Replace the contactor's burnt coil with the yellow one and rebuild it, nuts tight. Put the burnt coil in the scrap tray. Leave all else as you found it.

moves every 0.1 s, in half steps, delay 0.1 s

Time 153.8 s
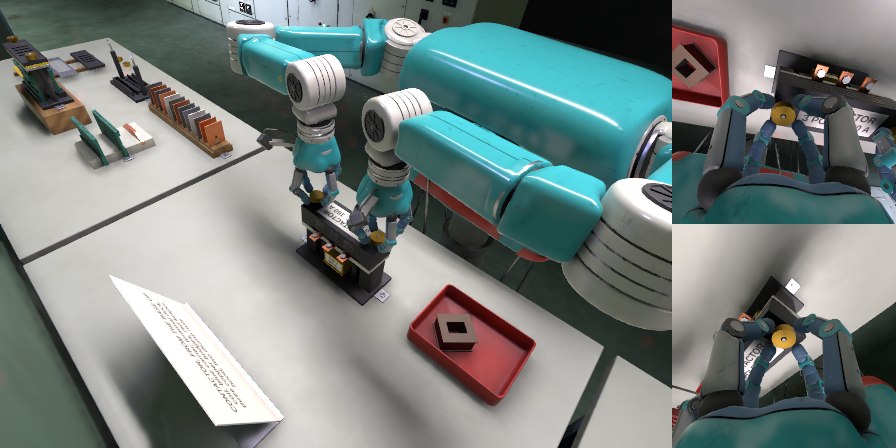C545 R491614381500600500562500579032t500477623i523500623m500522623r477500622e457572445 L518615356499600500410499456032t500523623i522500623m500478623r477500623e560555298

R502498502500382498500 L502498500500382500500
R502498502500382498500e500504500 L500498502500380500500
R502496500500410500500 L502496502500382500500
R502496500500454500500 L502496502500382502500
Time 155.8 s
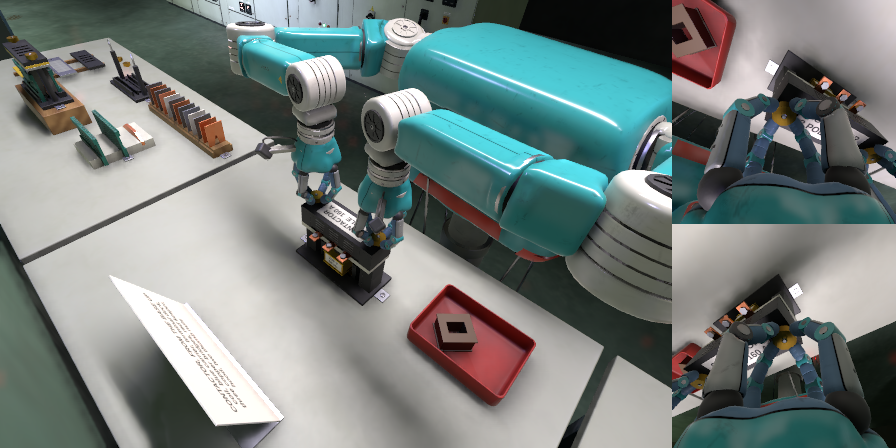C545 R491615382500600501571500570020t500484623i517500623m500517622r483500622e457571445 L518616356500600500405500468020t500517622i517500623m500484623r484500623e560557297

R502496502498618502500t500511494i485500492m500487493r514500493 L500496502500618500500m500519489
R502496502500618500500t500513493i483499491m500485492r516499492e500486502 L500496502500618500500
R502496502500618500500i483499491r516499492 L500496502500618500500
R504496502500618502500i482499491m500484492r517499491 L500496502500618500500
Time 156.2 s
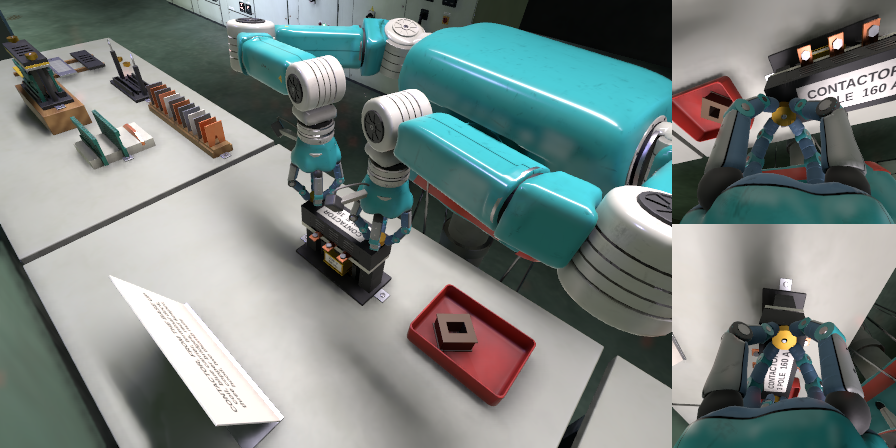C545 R490615382500600500600500491020t500484623i517500622m500517622r484500622e457569445 L518616356500600500415500552020t500517622i517500623m500484623r484500623e560559297

R504496502500618502500i482499491r517499491 L500496502500618500500
R504496502500618502500 L500496502500620500500
R504496502498618502500 L500496502500618500500
R502496500498618500500e502484502 L500496502500618500500
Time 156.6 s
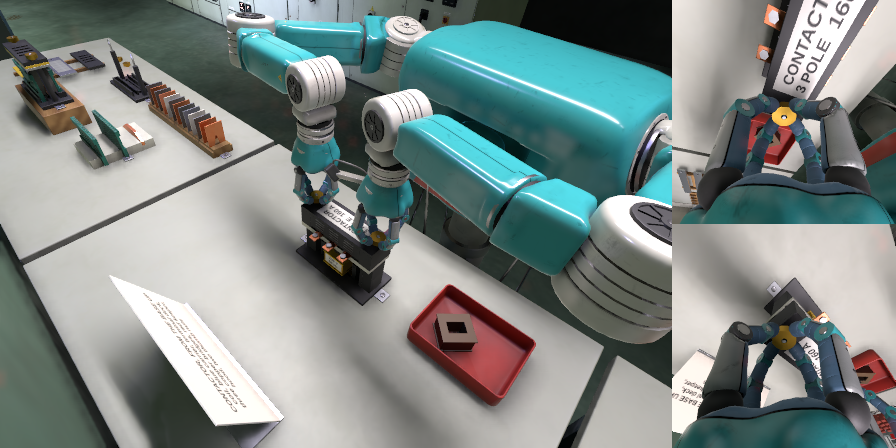C545 R490615382499600500557501418020t500484623i517500622m500517622r484500622e457567445 L518616356500600500486500599020t500517622i517500623m500484623r484500623e559562297

R502496500500618500500 L500496504500618500500
R502496500500618500500i483499491m500485492r517499491 L502496502500620500500
R502496500500618502500t500513493i483499491r517499491 L500496502500618498500
R502496500500618502500i483498491r517498491 L502496504500618498500
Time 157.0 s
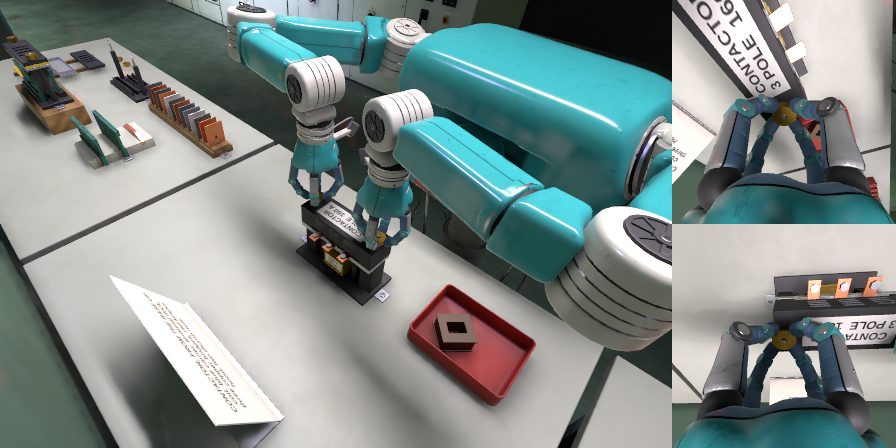C545 R490615382500600500474500403020t500484623i517500622m500517622r484500622e458565446 L518616356500600500567501575020t500517622i517500623m500484623r484500623e559565297

R502496500500618502500i483498491r517498491 L502496502500618500500
R502496500498618502500i483498491r517498491 L502496502500620500500
R502496500498618502500i483498491r517498491 L502496502500618498500
R502496500500618502500i483498491r517498491 L502496502500618498500
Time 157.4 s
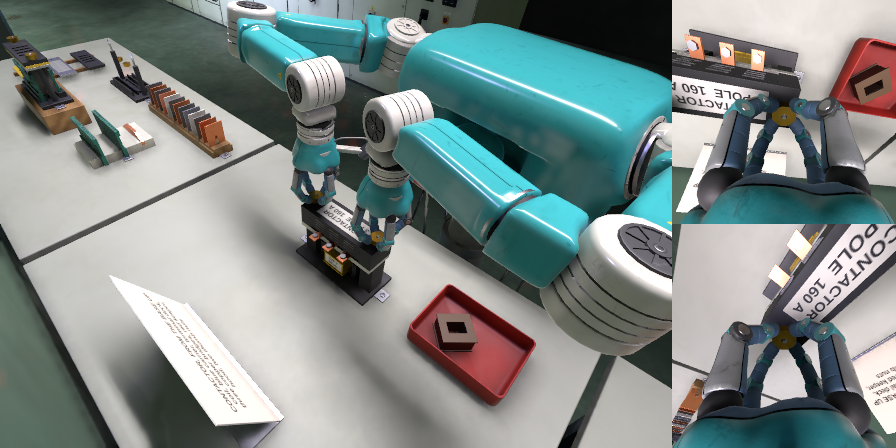C545 R491615382500600500409500458020t500484623i517500622m500517622r484500622e458563446 L517616356499600500600500497020t500517622i517500623m500484623r484500623e559567297

R502496500500618502500i483498491r517498491 L502496502500618500500
R502496502500618502500t500511494i485498492m500488494r514498493e502482502 L502496502500592500500
R502496502498618502500t500510495i487498494m500489495r512498494 L502496502500546500500
R502496502500592502500i486498493m500488495r513498494
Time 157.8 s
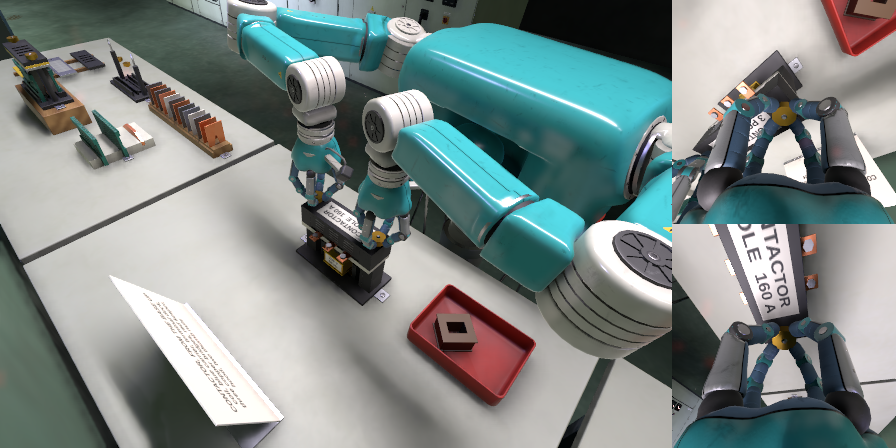C545 R491615382500600500409500542020t500484622i517500622m500517622r483500622e458560446 L517616356500600500573500431020t500517622i517500623m500484623r484500623e559569296

R502496502500546500500i486498493r513498493
Ri486498493m500487494r513498493
Rt500511495i485498493r514498493
Ri485497492r514497493
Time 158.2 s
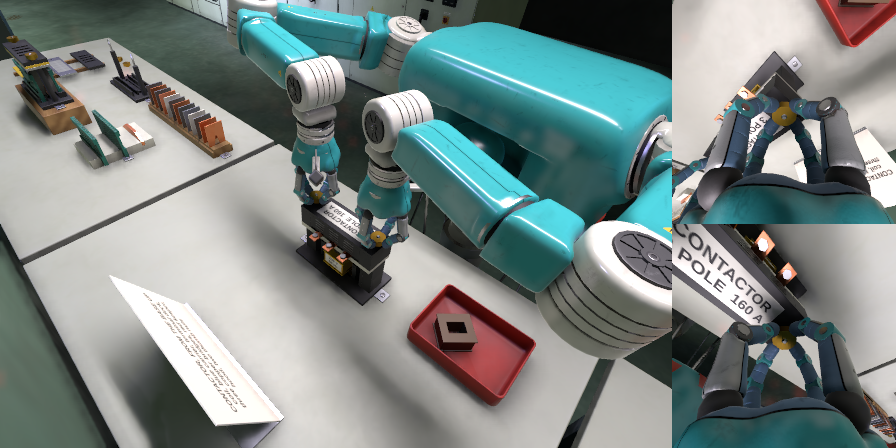C545 R491615382500600500427500568020t500484623i517500622m500517622r484500622e458559446 L517616356500600500571501430020t500517622i517500623m500484623r484500623e559569296

Rt500506498i492499497m500493497r507499497 Lt500494497i490500495m500510495r510500495
R500496502500496500500t500500499i499500500m500499500r501500500 Lt500501500i499500500m500501500r501500500
R500496502500490500500t500498500i501500500m500501500r499500500 Lt500501500i501500500m500499500r499500500
R502496502500484500500t500498500i503500500m500503500r497500500 L502496502498496500500t500502500i503500500m500497500r498500500
R502496502500460500500t500498500m500503500 L502496502498492500500t500503500i504500500m500497500r497500500
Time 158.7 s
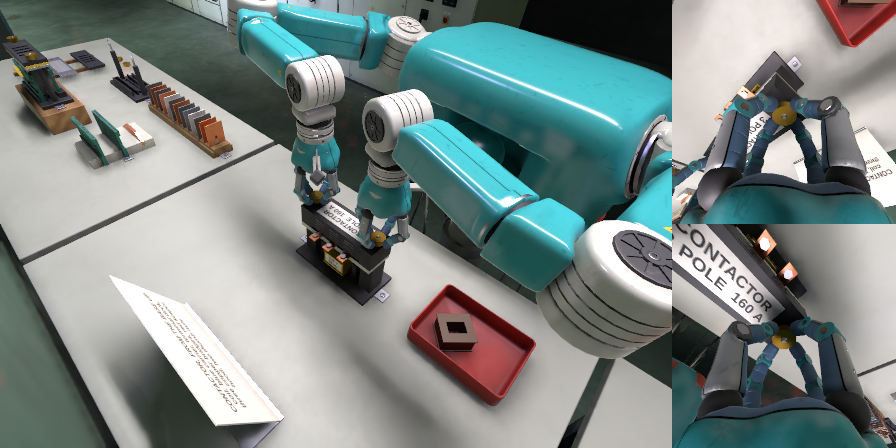C545 R491615382500600500423500564024t500481623i519500623m500519623r482500623e458560446 L518616356499600500572501430023t500519623i518500623m500482624r482500624e559568297

R502498502500420500500i502500500 L502498502500484500500
R502498500500392500500m500501500 L502498500500458500500i502500500m500498500
R502498500500384498500 L502498500500420500500i502500500m500497500r497500500
R500498502500384498500t500498500i501500500m500501500r499500500 L500496502500394500500
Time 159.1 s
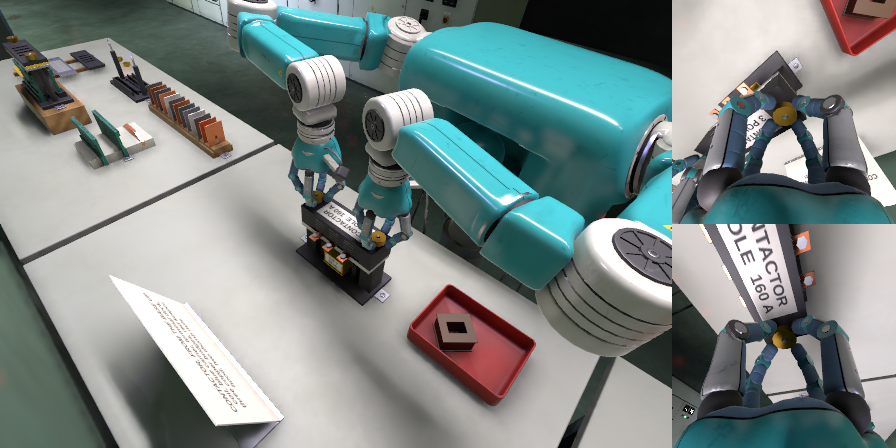C545 R491614382500600500400500509028t500480623i521500623m500521623r480500623e458562446 L518616356500600500586500449029t500522623i521500623m500480623r479500624e559568297

R502498502500382498500r498500500e500508498 L500498502500384502500
R502496502500382500500t500498500i501500500 L502498502500382502500t500501501e502486500
R502496500500382500500i501500500m500501500 L502496500500382502500
R502498500500382498500 L502496500500382502500t500501500
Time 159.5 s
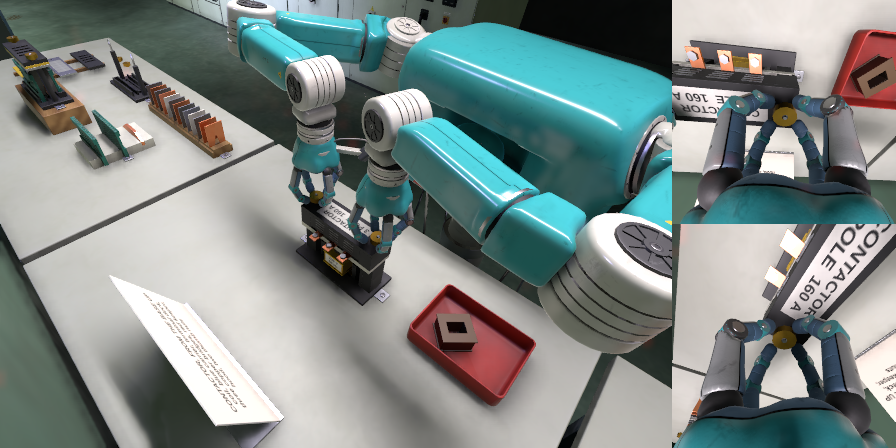C545 R491614382500600500429500429031t500478623i522500623m500522623r478500623e458564446 L518616356500600500595500531031t500522623i523500623m500477624r477500624e559565297

R502498500500382498500 L502498502500382502500
R502498502500382500500 L502498502500382500500
R502498502500382500500e500506498 L502498500500382500500
R500496502500382498500 L502496500500382502500
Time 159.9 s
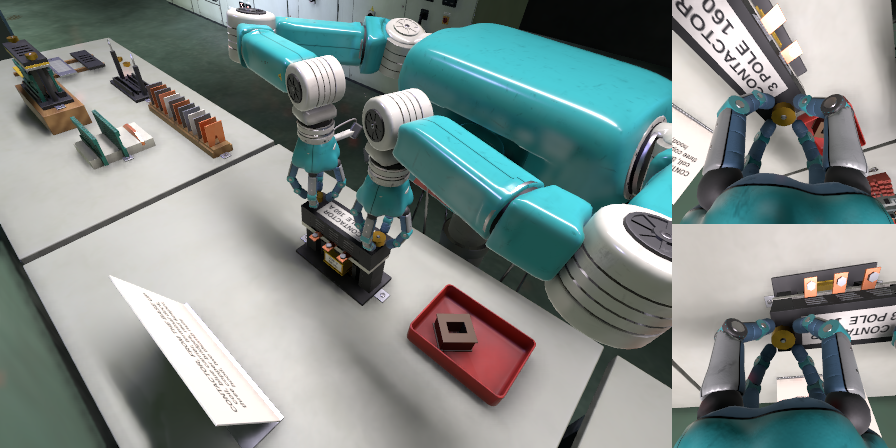C545 R491615382500600500509500400031t500478623i522500623m500522623r478500623e457567446 L518616356500600500537500593032t500523623i523500623m500477624r477500624e559563297

R500496500500384498500 L502496502500382502500
R502498500500382500500 L500498502500382502500
R502498502500382500500 L500498500500382502500
R502496502500382500500 L502498500500382502500
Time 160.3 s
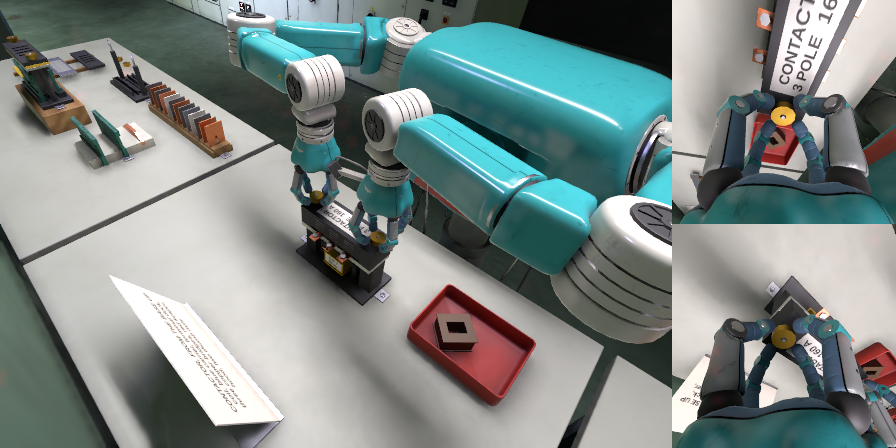C545 R491615382500600500582500443031t500478623i522500623m500522623r478500623e457569445 L517616356500600500453500588032t500523623i523500623m500477624r477500624e560561297

R502498502500382500500e500506496 L502496502500382500500
R502498502500382498500 L502496502500382500500
R502498502500382498500 L502498502500382502500
R502496500500382500500 L502498502500382502500
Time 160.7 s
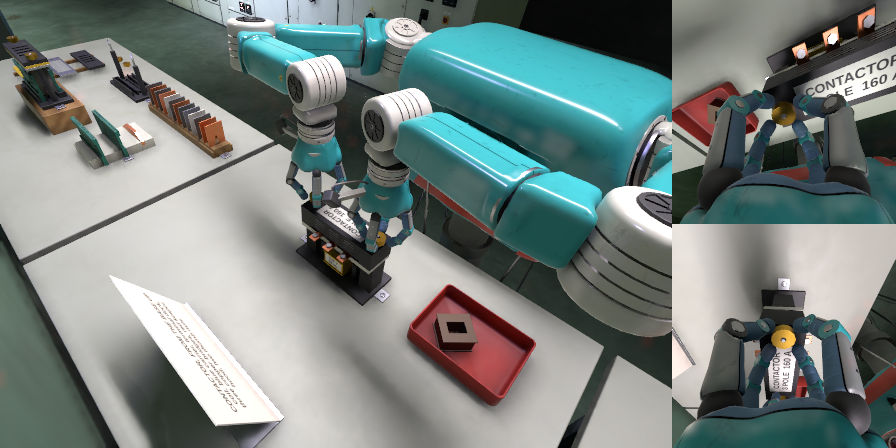C545 R491615382500600500597500525031t500478623i522500623m500522623r478500623e457571445 L518615356500600500402500521032t500523623i523500623m500477624r477500624e560558297

R502496500500382500500 L502498502500382500500
R500498500500384500500e500500500 L500498500500382500500
R500498502500382498500 L500496502500382502500
R502496502500382498500 L502496502500382502500
